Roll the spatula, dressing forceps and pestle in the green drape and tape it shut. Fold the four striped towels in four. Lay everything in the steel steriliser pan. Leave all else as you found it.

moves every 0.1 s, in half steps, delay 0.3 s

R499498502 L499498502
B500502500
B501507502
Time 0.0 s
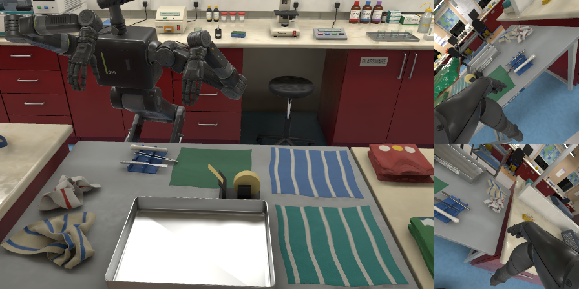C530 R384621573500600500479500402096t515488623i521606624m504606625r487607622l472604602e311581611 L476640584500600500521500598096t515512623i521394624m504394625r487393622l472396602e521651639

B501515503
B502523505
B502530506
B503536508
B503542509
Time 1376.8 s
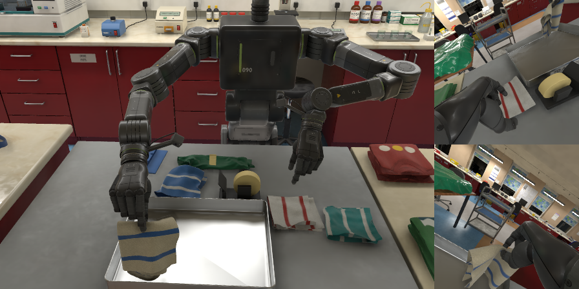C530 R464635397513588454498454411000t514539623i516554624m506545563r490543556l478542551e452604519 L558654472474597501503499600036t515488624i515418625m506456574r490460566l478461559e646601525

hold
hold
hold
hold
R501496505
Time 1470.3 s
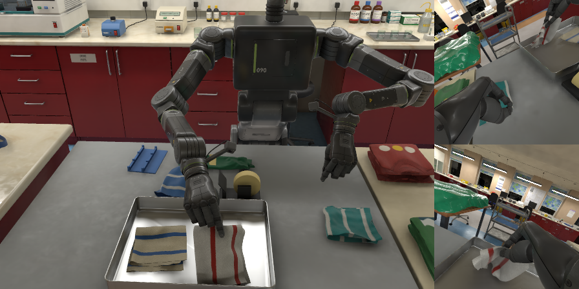C530 R505648407533583455498453412000t515539626i517553626m506545563r490543556l478542551e464622525 L581654468474597501502500600000t513461623i519451625m506457569r490459561l478460555e663610531

R500498504 Li500498500
Li500498500
Li500498500
Li500498500
R500498504 Li500498500
R499500509 Li500498500
R501502514 Li500498500
R501502519 Li500498500
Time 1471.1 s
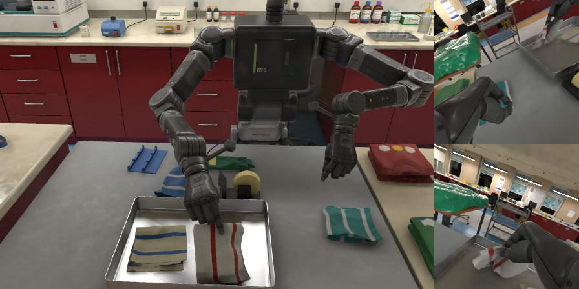C530 R505648409534583455498453412000t515539626i517553626m506545563r490543556l478542551e462623526 L581654468474597501502500600000t513461623i519451625m506457569r490459561l478460555e663610531

R501504522 Li500498500
R501506526 Li500498500
R503508527 Li500498500
R502510529501500503500 Li500498500
R503512527 Li500498500
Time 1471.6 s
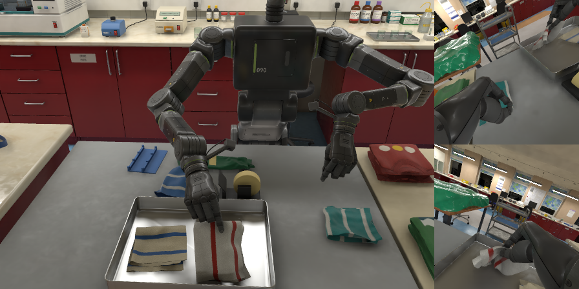C530 R505649412533583455498453412000t515539626i517553626m506545563r490543556l478542551e460626529 L581654468474597501502500600000t513461623i519451625m506457569r490459561l478460555e663610531

R503512527 Li500498500
R502514524503500499500 Li500498500
R502516524
R502516524503498499500
R503518523503498499500
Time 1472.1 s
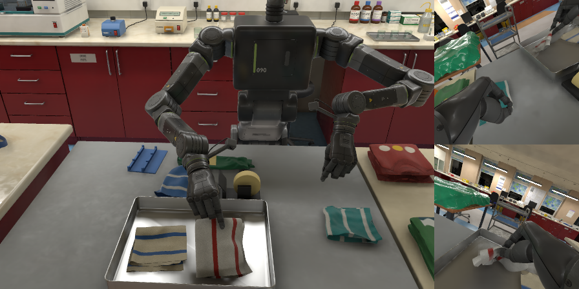C530 R505652418533583455498453412000t515539626i517553626m506545563r490543556l478542551e457630533 L581654468474597501502500600000t513461623i519451625m506457569r490459561l478460555e663610531

R502516520503500499500
R501520522
R501520522504500500500 Li500497500
R501520519 Li500497500
R500522516504500500500 Li500497500
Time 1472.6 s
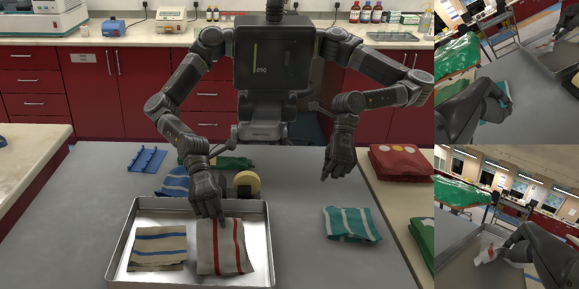C530 R506657424533584457499455411000t515539626i517553626m506545563r490543556l478542551e455633537 L581654468474597501502500600000t513461623i519451625m506457569r490459561l478460555e663610531

R500524516507500500500 Li500498500
R501520514507500500500 Li500498500
R502518513507500500500 Li500498500
R502514508 Li500498500
R501508505503500499500 Li500498500
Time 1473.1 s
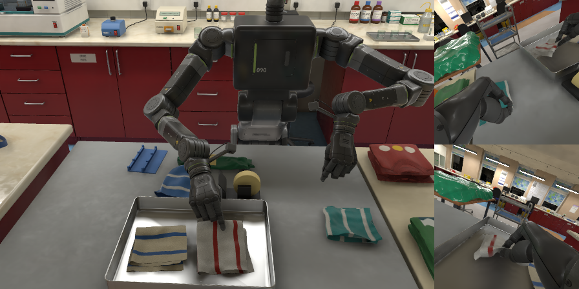C530 R506663428533586461498459409000t515539626i517553626m506545563r490543556l478542551e454635539 L581654468474597501502500600000t513461623i519451625m506457569r490459561l478460555e663610531

R500504504 Li500498500
Li500498500
Li500498500
Li500498500
Li500498500
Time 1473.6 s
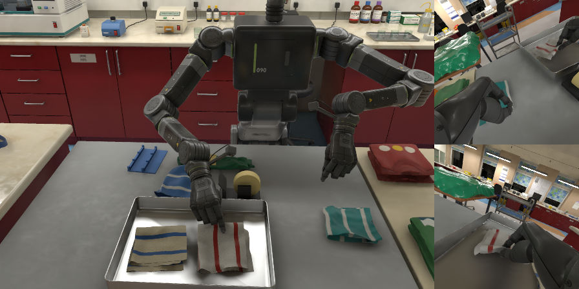C530 R506667430533587464498462407000t515539626i517553626m506545563r490543556l478542551e454636540 L581654468474597501502500600000t513461623i519451625m506457569r490459561l478460555e663610531

R502498501 Li500498500
R502502501502500501500 Li500498500
R502508501504500500500 Li500498500
R499510502 Li500498500
R499510502504500500500e500494496 Li500498500
R501510503e500494496 Li500498500
R502508501503500499500 Li500498500
R501506503 Li500498500
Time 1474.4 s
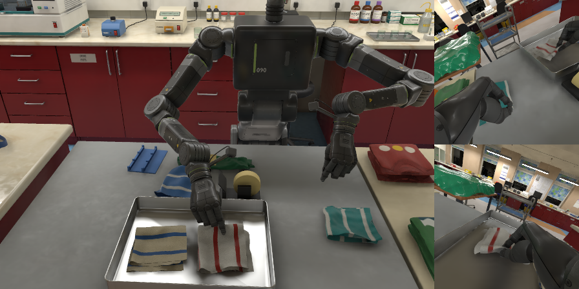C530 R506668430533588466498464407000t515539626i517553626m506545563r490543556l478542551e455636540 L581654468474597501502500600000t513461623i519451625m506457569r490459561l478460555e663610531

Li500498500
Li500498500
R499498502 Li500498500
Li500498500
Rt501520493i503481492m500500502r500499501l500500501 Li500498500
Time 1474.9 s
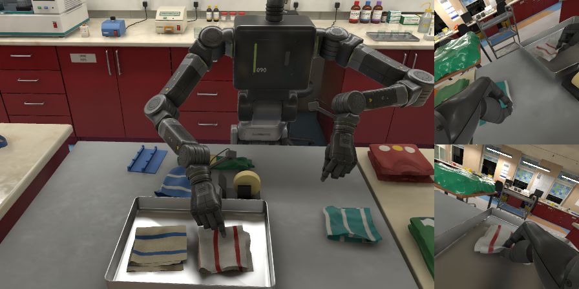C530 R506671430534588467498466406000t515539626i517553626m506545563r490543556l478542551e455635539 L581654468474597501502500600000t513461623i519451625m506457569r490459561l478460555e663610531

Rt501509496i501492496m500499505r500497503l501498503 Li500498500
Rt500498498i499502499m500498510r500496507l501497505 Li500498500
Rt500495499i499504499m500499509r500499506l500499504 Li500498500
Rt500495499i499504499r500500504l500499503 Li500498500
Rr500500502 Li500498500
Rt500499500i500501500m500500501r500500502l500500502 Li500498500
Rt500498500i500502500r500500502l501500502 Li500498500
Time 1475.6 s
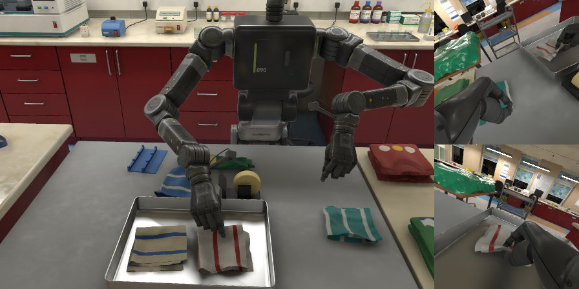C530 R506671430534588467498466406000t515538624i516556625m506543572r490540562l479539555e455635539 L581654468474597501502500600000t513461623i519451625m506457569r490459561l478460555e663610531

Rt500496500i499504500r500500502 Li500498500
R500498504t500497500l500500502 Li500498500
Rl500500501 Li500498500
Rt500498500i500502500 Li500498500
Rt500496500i500504500 Li500498500
Rt500496500 Li500498500
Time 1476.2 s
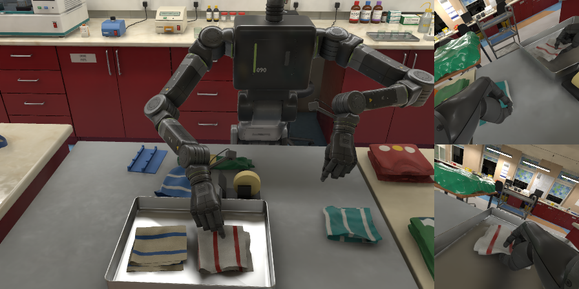C530 R506671430534588467498466406006t515532624i515562625m506544574r490540566l479539559e455635539 L581654468474597501502500600000t513461623i519451625m506457569r490459561l478460555e663610531

Li500498500
Rt500498500i499502500 Li500498500
R500498504 Li500498500
R499498506502500501500t501498500i500502500 Li500498500
R498496508t500498500 Li500498500
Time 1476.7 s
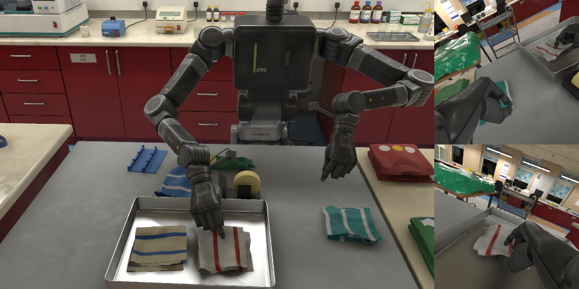C530 R506671430534588467498466406013t515527624i515566625m506544574r490540566l479539559e455635539 L581654468474597501502500600000t513461623i519451625m506457569r490459561l478460555e663610531

R499494509t500498500i500502500 Li500498500
R502492513t500497500i500503500 Li500498500
R502488517502500501500t500498500 Li500498500
R501480522t500496500i500504500 Li500498500
R499472525503500499500t500498500i500502500 Li500498500
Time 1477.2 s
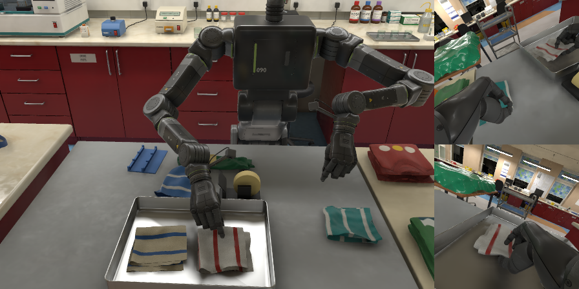C530 R506671432533589468498467406016t515525624i515569625m507544574r490540566l479539559e454635540 L581654468474597501502500600000t513461623i519451625m506457569r490459561l478460555e663610531

R500462523503500499500t500497500i500503500 Li500498500
R500452521504500500500 Li500498500
R501446514t500498500 Li500498500
R502446508503500499500t500498500i499501500 Li500498500
R501448505503500499500 Li500498500
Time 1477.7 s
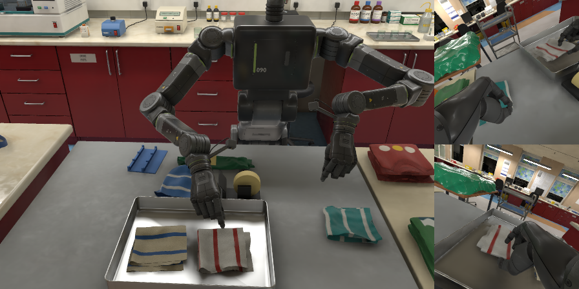C530 R506665437533589470498468405022t515521624i515573625m506544574r490540566l479539559e450635542 L580654468474597501502500600000t513461623i519451625m506457569r490459561l478460555e663610531

R501446503504500500500i500501500 Li500498500
R501450503 Li500498500
R501456503503498499500 Li500498500
R501466503 Li500498500
R501472503 Li500498500
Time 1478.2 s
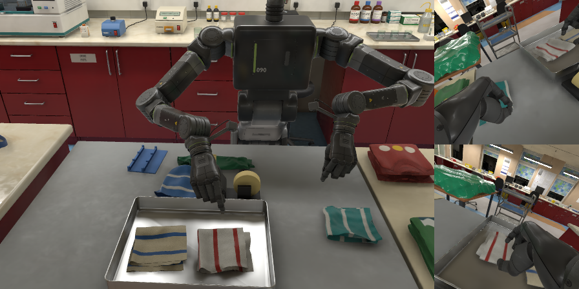C530 R506652438533590472498471404025t515519624i515575625m506544574r490540566l479539559e448630541 L581654468474597501502500600000t513461623i519451625m506457569r490459561l478460555e663610531

R501482503 Li500498500
Li500498500
Li500498500
Li500498500
Li500498500
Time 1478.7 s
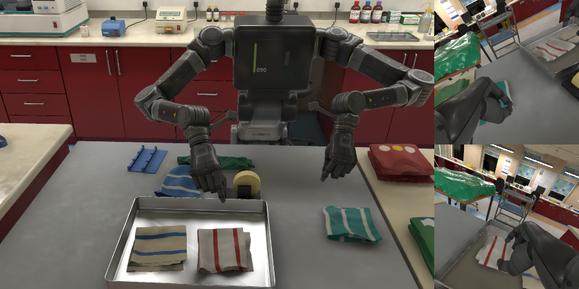C530 R506646438533590473499472404025t515519624i515575625m506544574r490540566l479539559e447627539 L580654468474597501502500600000t513461623i519451625m506457569r490459561l478460555e663610531

R499496502t501499500i500501500 L502498501i500498500
R496490507 L504498498i500498500
R492482514496500500500t500498500i500501500e483490509 L507498492i500498500
R488474521494500499500 L511498488i500498500
R484468528489500498500t500498500i500502500 L516500484i500498500
R482462536488500497500 L519502479i500498500
R478462543486500496500t500498500i500502500 L521506475i500498500
R476466546486500496500 L521508475i500498500
